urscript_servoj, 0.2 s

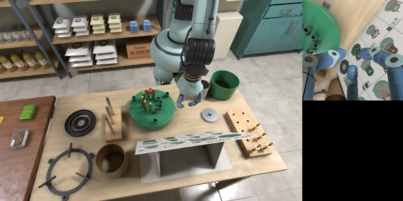R joints 37 27 104 4 45 -22, 389 -291 236, 0 1 -100, 95 -30 -1, 26, tips 0 -21 146, 18 10 147, -18 10 146. Torso joints 317. Base. Camera 654 -610 766, -52 30 -80, 52 86 -1
servoj([0.6430, 0.4782, 1.8238, 0.0700, 0.7877, -0.3847])
rq_move(208)
set_thumb([0.000, -0.021, 0.146])
set_index([0.018, 0.010, 0.147])
set_middle([-0.018, 0.010, 0.146])
set_torso([0.317])
set_base([0.000, 0.000, 0.0000])

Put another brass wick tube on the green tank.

servoj([0.5431, 0.4994, 1.7552, 0.0601, 0.8306, -0.2685])
set_thumb([0.000, -0.022, 0.146])
set_index([0.019, 0.011, 0.147])
set_middle([-0.019, 0.011, 0.147])
